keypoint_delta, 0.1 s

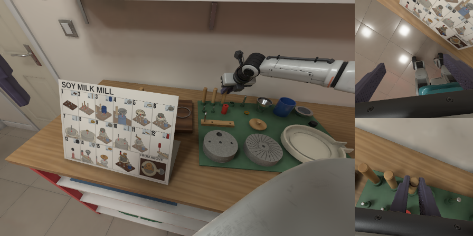R 249 398 627, -4 79 61, 100 0 6, 19. L -299 121 143, 0 100 0, 87 0 50, 128. Base. Head -30 43. Camera 494, 0 68 73, 100 0 0

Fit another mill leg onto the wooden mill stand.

R500493500519500501481500499
